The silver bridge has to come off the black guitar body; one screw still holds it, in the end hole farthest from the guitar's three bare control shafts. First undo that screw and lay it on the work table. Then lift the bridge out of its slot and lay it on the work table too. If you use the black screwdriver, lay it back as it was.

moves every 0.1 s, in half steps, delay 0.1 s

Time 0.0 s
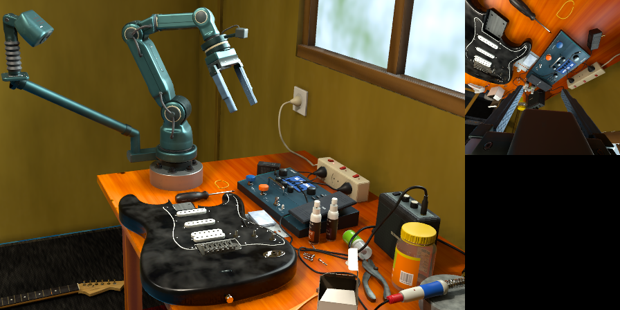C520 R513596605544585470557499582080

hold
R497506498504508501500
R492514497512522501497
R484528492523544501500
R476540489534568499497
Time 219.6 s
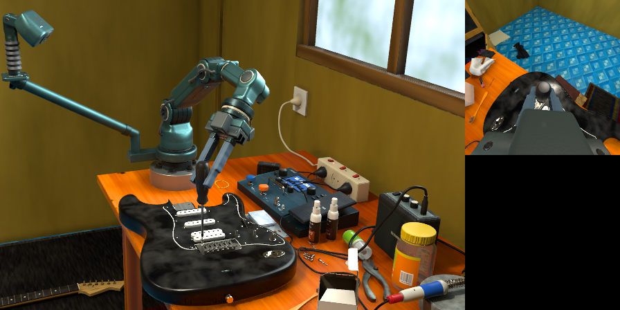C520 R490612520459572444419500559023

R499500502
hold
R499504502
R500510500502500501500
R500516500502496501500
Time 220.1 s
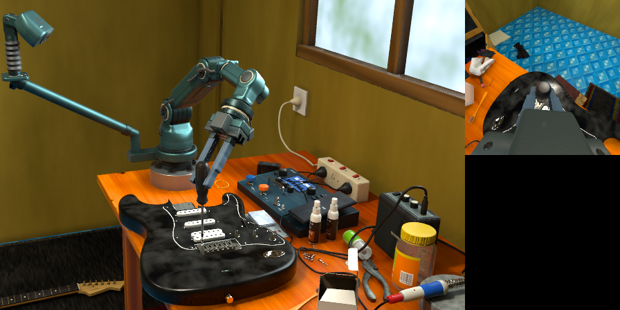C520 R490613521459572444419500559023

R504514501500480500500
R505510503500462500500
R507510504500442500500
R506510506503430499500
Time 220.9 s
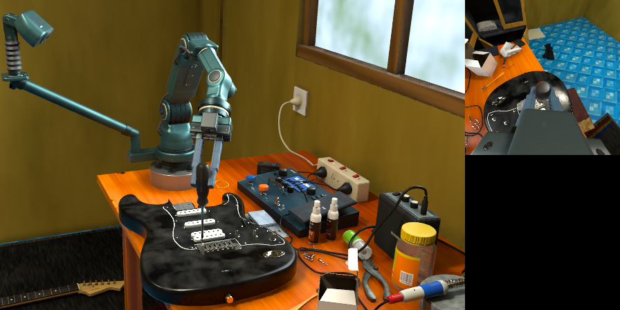C520 R492613521493571430401500510023

R501512506504454501500
R501512506504458501500
R501512506506462502500
R501512506506464502500
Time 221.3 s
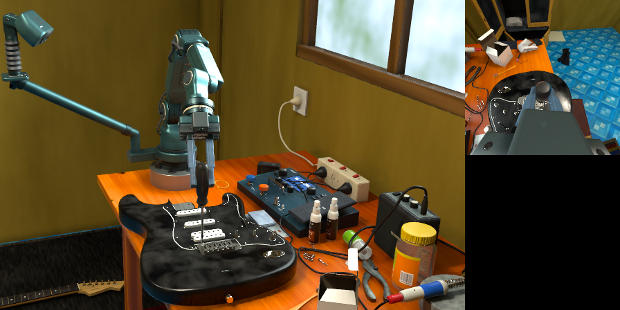C520 R492613521514571431402501481023

R501512506505462503500
R501512506505458503500
R501512506505452503500
R501512506505446503500
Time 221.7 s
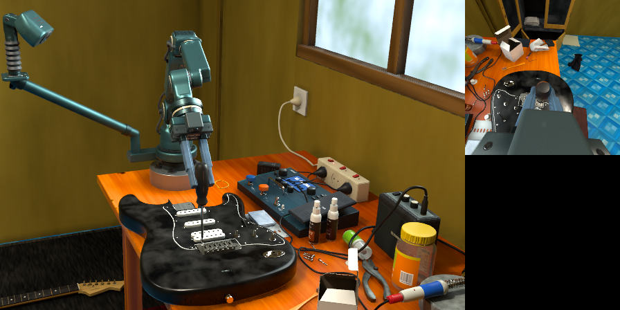C520 R492613521526571434407501464023

R503512507504436505500
R503512507504428505500
R503512507504426505500
R501510506504432505500
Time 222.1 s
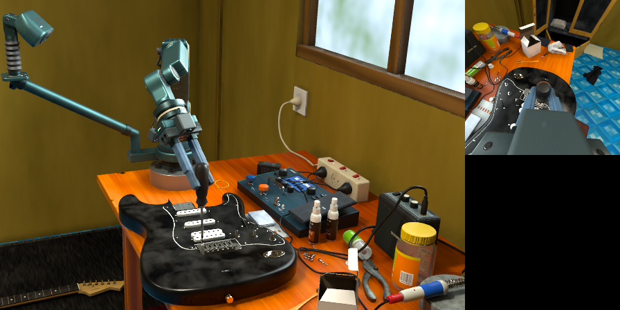C520 R493613521549571450428500431023

R503506502502460504500
R506502499502494504500
R505496496502532504500
R501492496501558503500
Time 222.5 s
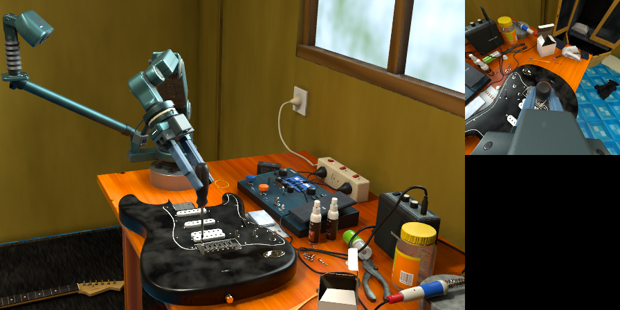C520 R493613521553573456436500423023

R498490496502570501500
R494492498500570500500
R494496498500562500500
R496498499498554499500
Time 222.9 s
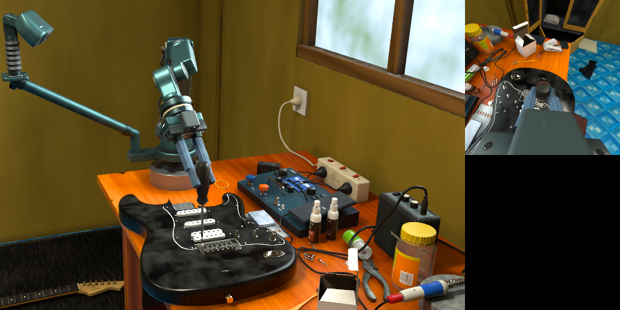C520 R493612520532573440412500453023

R498498499498546499500
R498498499498542499500
R498498499500538500500
R498498499500538500500
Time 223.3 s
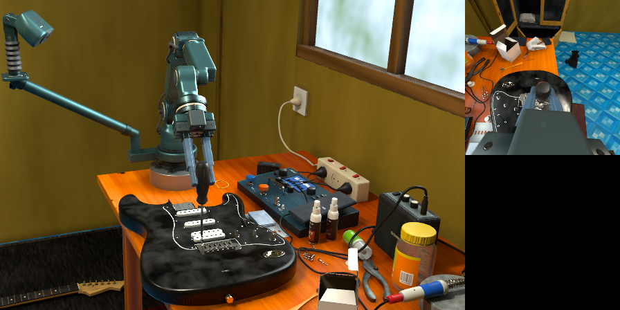C520 R492612520516573433403499476023

R498498499500538500500
R498500499498542499500
R496500499498550499500
R494500501498560499500
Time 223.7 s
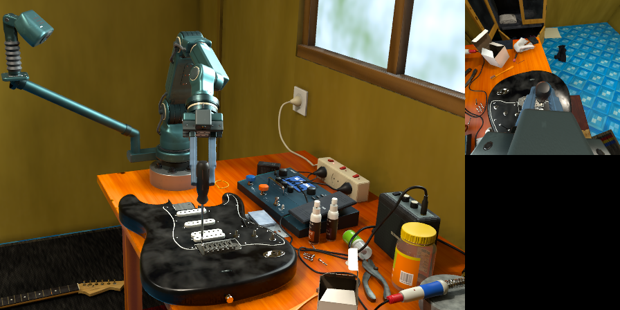C520 R492612520500573432400499499023

R494498501498570499500
R493498500498576499500
R494498501498576499500
R494500501498570499500
